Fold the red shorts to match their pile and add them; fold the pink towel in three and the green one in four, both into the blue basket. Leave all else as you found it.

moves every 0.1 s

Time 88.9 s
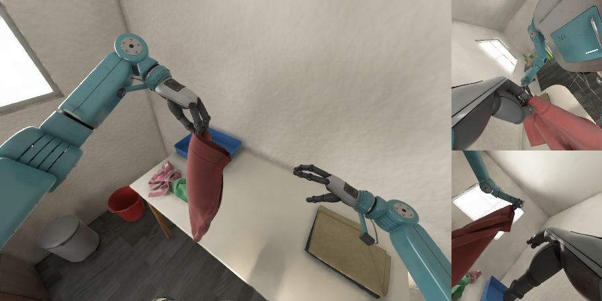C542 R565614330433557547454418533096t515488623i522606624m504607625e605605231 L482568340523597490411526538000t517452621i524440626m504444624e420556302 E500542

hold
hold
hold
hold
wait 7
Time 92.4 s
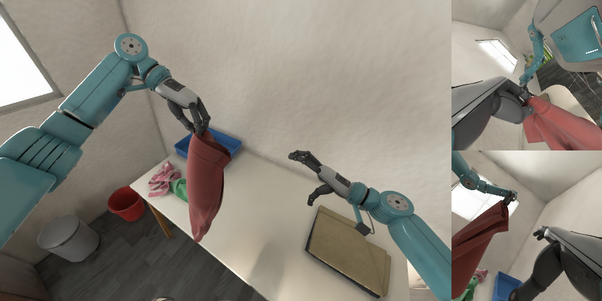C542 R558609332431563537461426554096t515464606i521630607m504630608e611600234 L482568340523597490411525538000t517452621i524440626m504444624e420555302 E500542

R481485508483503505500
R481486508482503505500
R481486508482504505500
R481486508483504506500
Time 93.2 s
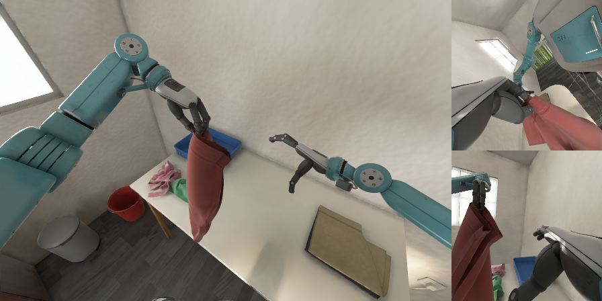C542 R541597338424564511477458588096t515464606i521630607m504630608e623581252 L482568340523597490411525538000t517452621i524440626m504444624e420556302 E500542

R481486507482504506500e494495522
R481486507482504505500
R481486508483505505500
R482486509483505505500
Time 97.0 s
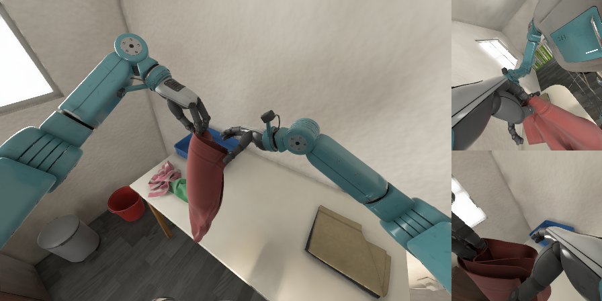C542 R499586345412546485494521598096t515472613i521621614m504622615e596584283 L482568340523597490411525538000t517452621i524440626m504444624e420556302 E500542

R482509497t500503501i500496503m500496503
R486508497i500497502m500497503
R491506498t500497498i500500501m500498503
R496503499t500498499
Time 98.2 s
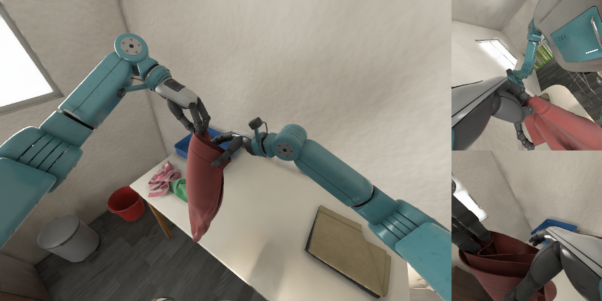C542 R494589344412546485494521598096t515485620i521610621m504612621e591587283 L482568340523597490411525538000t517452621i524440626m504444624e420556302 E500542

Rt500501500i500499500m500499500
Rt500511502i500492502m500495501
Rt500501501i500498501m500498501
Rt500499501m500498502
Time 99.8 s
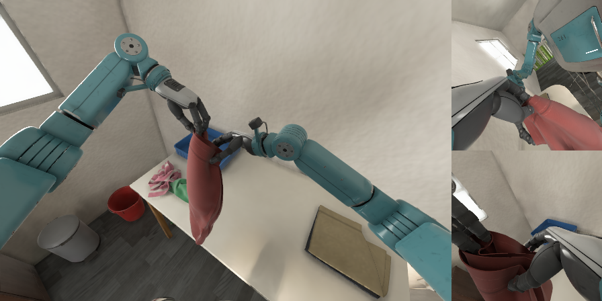C542 R494589344412546485494521598081t515500625i521595626m504596625e591587283 L482568340523597490411526538000t517452621i524440626m504444624e420556302 E500542

Rt500498499i500501499m500498500
Rt500504500i500498500m500497500
Rt501519501i500489501m500492500
Rt501531498i500480500m500488499
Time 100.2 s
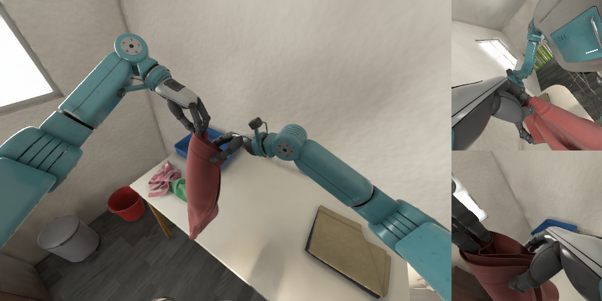C542 R494589344412546485494521598065t515510625i521589626m504591625e591587283 L482568340523597490411525538000t517452621i524440626m504444624e420556302 E500542

Rt502532496i500478499m500487499
Rt502525494i500481497m500486499
Rt501515495i500486497m500486499
Rt500500499i500497499m500493500
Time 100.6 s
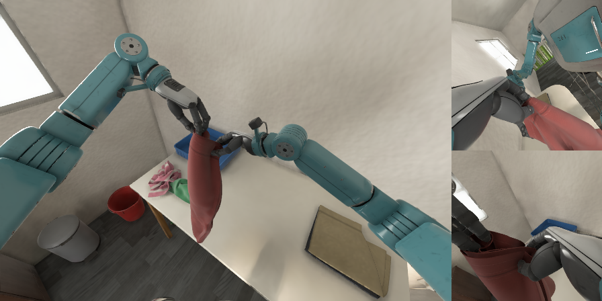C542 R494589344412546485494521598015t517539620i521565623m504573624e591587283 L482568340523597490411525538000t517452621i524440626m504444624e420556302 E500542

Rt498482504i500511502m500505501
Rt498471505i500519502m500512501
Rt499475503i500516501m500511501
hold
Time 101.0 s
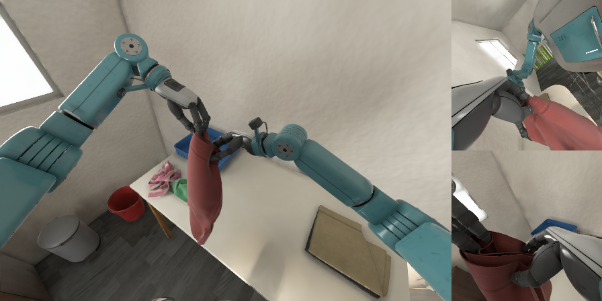C542 R494589344412546485494521598057t515512625i521583625m504584625e591587283 L482568340523597490411525538000t517452621i524440626m504444624e420556302 E500542

hold
Rt500498500
hold
hold
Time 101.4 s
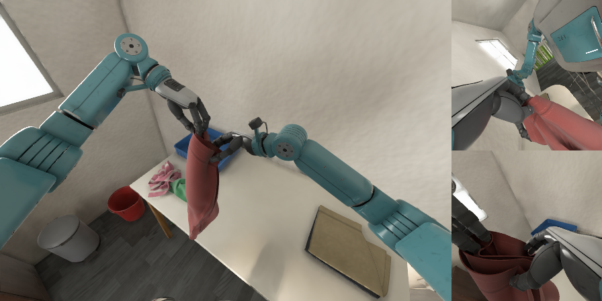C542 R494589344412546485494521598062t515508624i521585625m504585625e591587283 L482568340523597490411525538000t517452621i524440626m504444624e420556302 E500542

Rt500504500i500497500m500497500
Rt500507500i500496500
Rt501521498i500487499m500493499
Rt502532493i500479497m500488498
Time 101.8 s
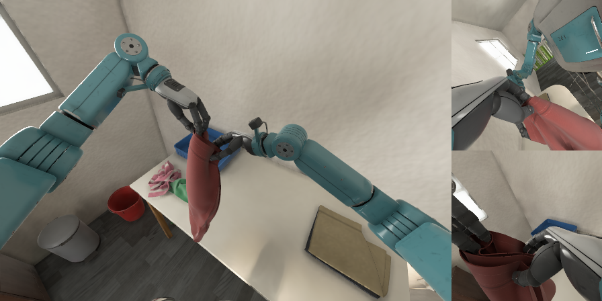C542 R494589344412546485494521598048t515517624i521579625m504581625e591587283 L482568340523597490411526538000t517452621i524440626m504444624e420556302 E500542

Rt502525494i500483497m500489498
Rt500509498i500492499m500491499
Rt499497502m500494500
Rt499493503i500501501m500497501
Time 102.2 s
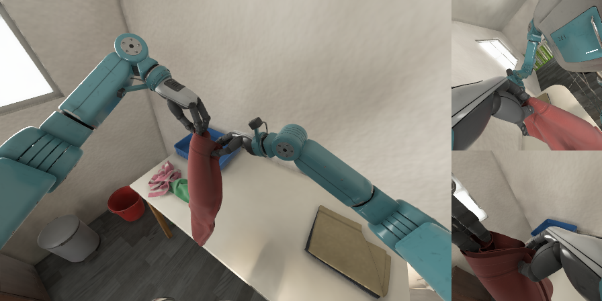C542 R494589344412546485494521598015t516536621i521563623m504568624e591587283 L482568340523597490411525538000t517452621i524440626m504444624e420556302 E500542

Rt499494503i500502501m500498501
Rt500496502
Rt500497501i500501501
Rm500499501
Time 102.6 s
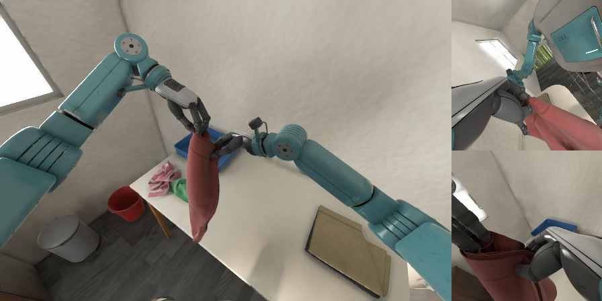C542 R494589344412546485494521598021t516531623i521565625m504567625e591587283 L482568340523597490411525538000t517452621i524440626m504444624e420556302 E500542

Rt500498500m500499500
hold
Rt500499501
hold
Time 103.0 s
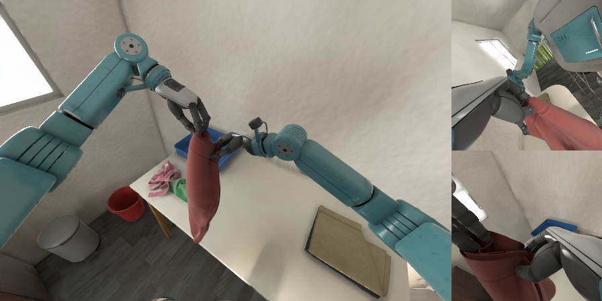C542 R494589344412546485494521598022t515529624i521565625m504566625e591587283 L482568340523597490411525538000t517452621i524440626m504444624e420556302 E500542

Rt500499500i500501500
hold
hold
hold
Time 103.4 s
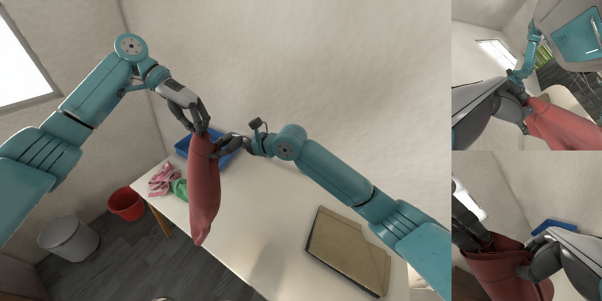C542 R494589344412546485494521598023t515528624i521566625m504566625e591587283 L482568340523597490411525538000t517452621i524440626m504444624e420556302 E500542

hold
hold
hold
Rt500499501
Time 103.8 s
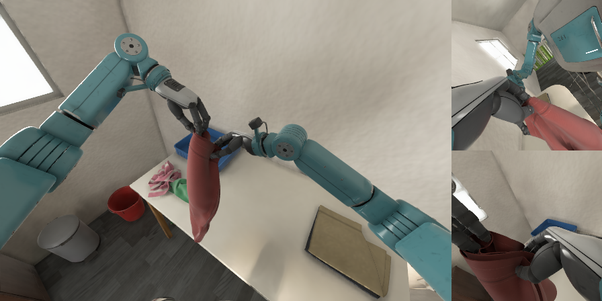C542 R494589344412546485494521598023t515528624i521566625m504566625e591587283 L482568340523597490411525538000t517452621i524440626m504444624e420556302 E500542

Rt500495501i500505501m500504501
Rt500490501i500510501m500509501
Rt500489500i500510500m500510500
Ri500507500
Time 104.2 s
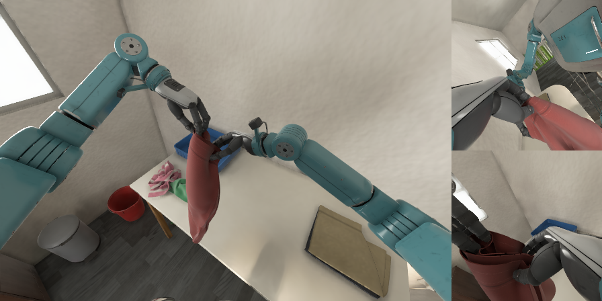C542 R494589344412546485494521598043t515518625i521575625m504575625e591587283 L482568340523597490411525538000t517452621i524440626m504444624e420556302 E500542

hold
hold
hold
Rt500502500i500499500
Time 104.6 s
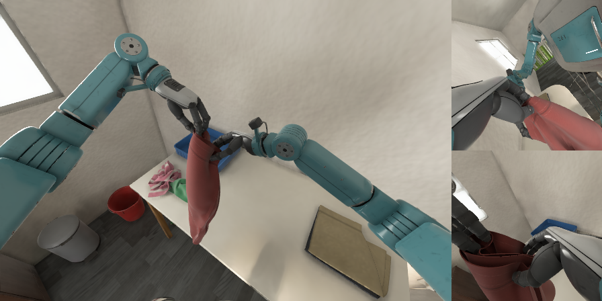C542 R494589344412546485494521598047t515516624i521577626m504577625e591587283 L482568340523597490411525538000t517452621i524440626m504444624e420556302 E500542

Rt501510499i500494499m500498500
Rt501518497i500489498m500495499
Rt502523495i500486497m500492498
Rt502526492i500483496m500489498
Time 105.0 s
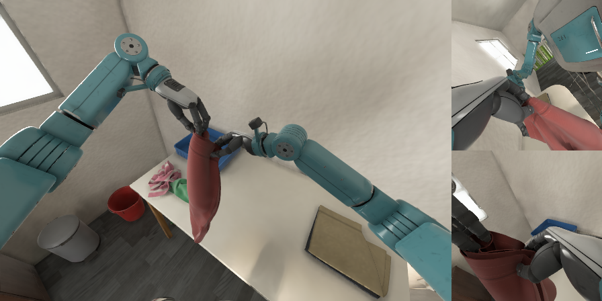C542 R494589344412546485494521598017t516536621i521564623m504571624e591587283 L482568340523597490411525538000t517452621i524440626m504444624e420556302 E500542

Rt502517494m500491498
Rt501512496i499490498m500492499
Rt500506499i499493499
Rt501510497i499491498m500495500
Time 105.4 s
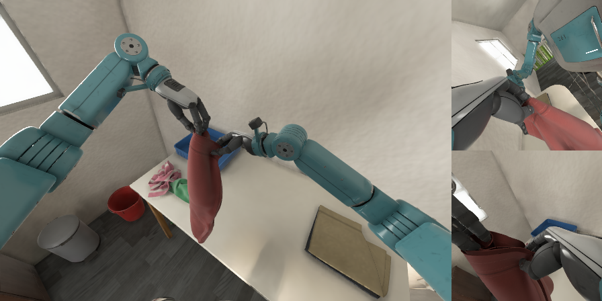C542 R494589344412546485494521598003t516543620i520559623m504562623e591587283 L482568340523597490411525538000t517452621i524440626m504444624e420556302 E500542

Rt501508498m500496500
Rt501513495i500487496m500494499
hold
Rt503522489i500481492m501492497
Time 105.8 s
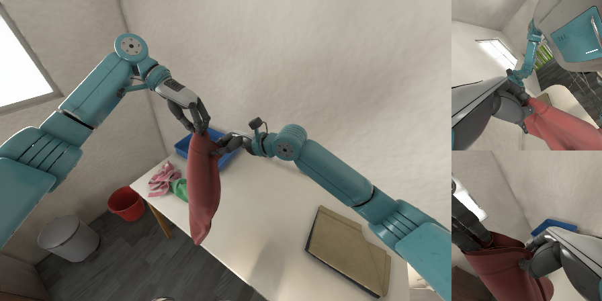C542 R494589344412546485494521598000t517543621i521559624m504558623e591587283 L482568340523597490411525538000t517452621i524440626m504444624e420556302 E500542

Rt503524488i499480491m501492497
Rt503526486i498479490m500491497
Ri498477490
Rt503527485m500491496
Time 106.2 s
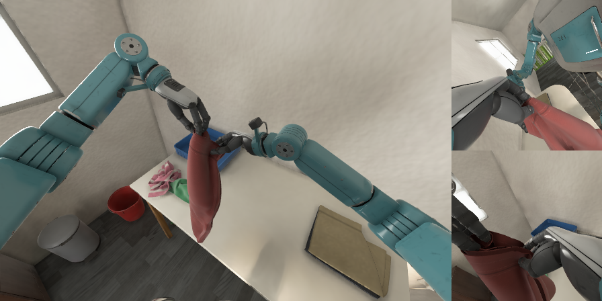C542 R494589344412546485494521598000t519544621i524558625m504555623e591587283 L482568340523597490411525538000t517452621i524440626m504444624e420556302 E500542

Ri496476489
Rt502528484m501492497
Rt502529484i496475489
hold
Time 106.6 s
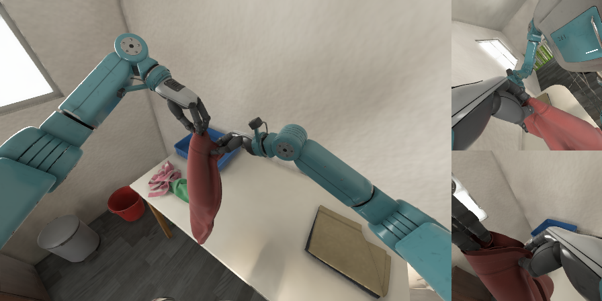C542 R494589344412546485494521598000t518544622i523558625m504554623e591587283 L482568340523597490411525538000t517452621i524440626m504444624e420556302 E500542

Ri497475488m501491496
Rt502530483i496474488
hold
Ri497474487
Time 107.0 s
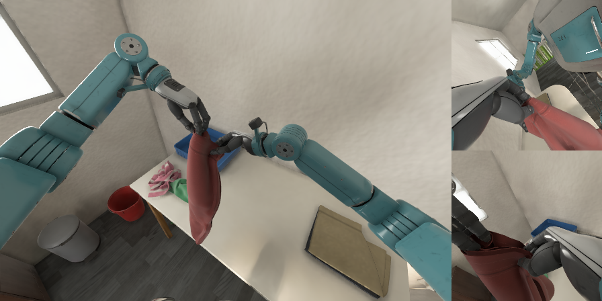C542 R494589344412546485494521598000t518543622i523558626m505554624e591587283 L482568340523597490411525538000t517452621i524440626m504444624e420556302 E500542

Rt502531482m500491495
Ri497474487
hold
hold
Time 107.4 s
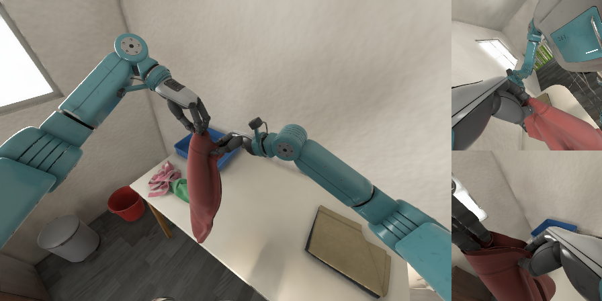C542 R494589344412546485494521598000t518544622i521558626m505553623e591587283 L482568340523597490411525538000t517452621i524440626m504444624e420556302 E500542

hold
hold
hold
hold
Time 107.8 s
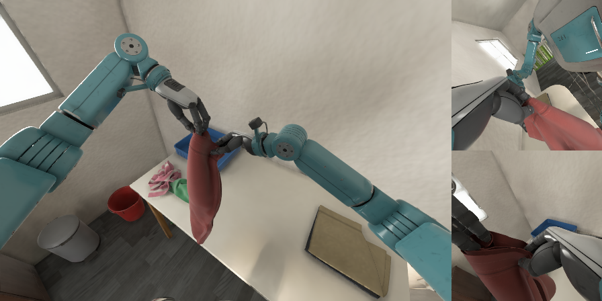C542 R494589344412546485494521598000t517544622i521558626m505553623e591587283 L482568340523597490411525538000t517452621i524440626m504444624e420556302 E500542

hold
hold
hold
hold
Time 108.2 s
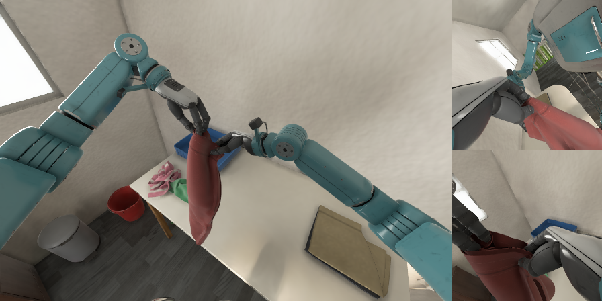C542 R494589344412546485494521598000t517544622i521558626m505553623e591587283 L482568340523597490411525538000t517452621i524440626m504444624e420556302 E500542

hold
hold
hold
hold
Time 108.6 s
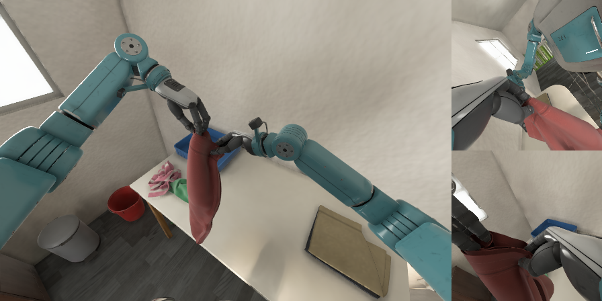C542 R494589344412546485494521598000t517544622i521558626m505553623e591587283 L482568340523597490411525538000t517452621i524440626m504444624e420556302 E500542

hold
hold
hold
hold
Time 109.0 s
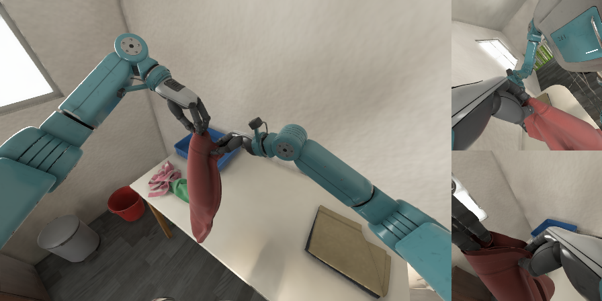C542 R494589344412546485494521598000t517544622i521558626m505553623e591587283 L482568340523597490411525538000t517452621i524440626m504444624e420556302 E500542

hold
hold
hold
hold
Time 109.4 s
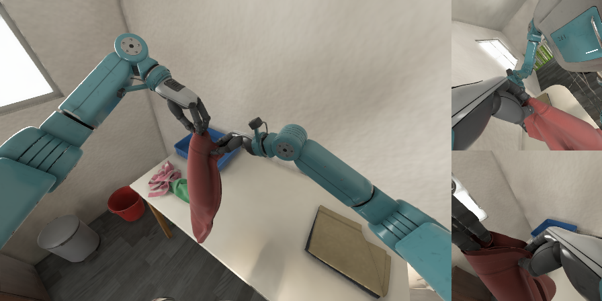C542 R494589344412546485494521598000t517544622i521558626m505553623e591587283 L482568340523597490411525538000t517452621i524440626m504444624e420556302 E500542

hold
hold
hold
hold
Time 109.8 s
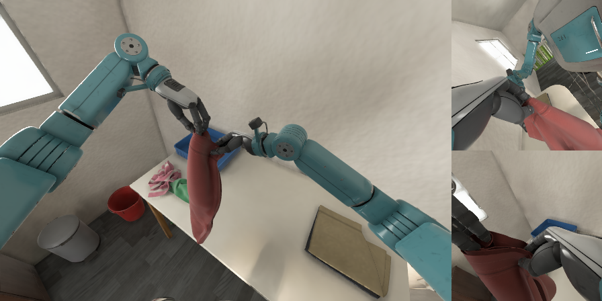C542 R494589344412546485494521598000t517544622i521558626m505553623e591587283 L482568340523597490411525538000t517452621i524440626m504444624e420556302 E500542

hold
hold
hold
hold
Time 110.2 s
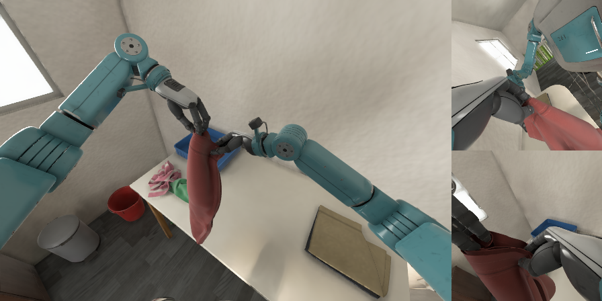C542 R494589344412546485494521598000t517544622i521558626m505553623e591587283 L482568340523597490411525538000t517452621i524440626m504444624e420556302 E500542

hold
hold
hold
hold
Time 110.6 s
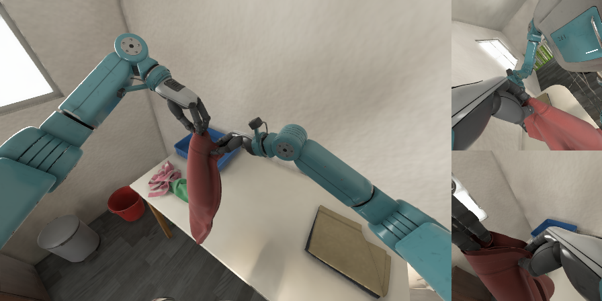C542 R494589344412546485494521598000t517544622i521558626m505553623e591587283 L482568340523597490411525538000t517452621i524440626m504444624e420556302 E500542

hold
hold
hold
hold
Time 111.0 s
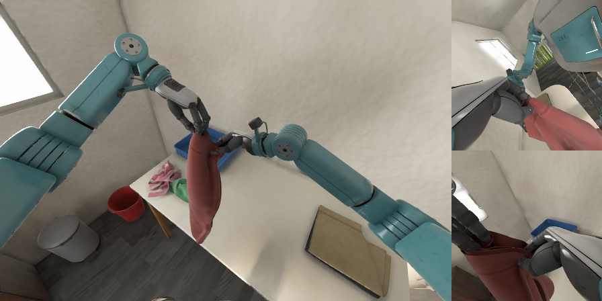C542 R494589344412546485494521598000t517544622i521558626m505553623e591587283 L482568340523597490411525538000t517452621i524440626m504444624e420556302 E500542

hold
hold
hold
hold
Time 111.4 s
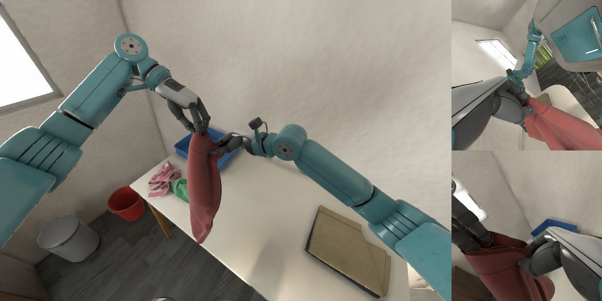C542 R494589344412546485494521598000t517544622i521558626m505553623e591587283 L482568340523597490411525538000t517452621i524440626m504444624e420556302 E500542

hold
hold
hold
hold
hold
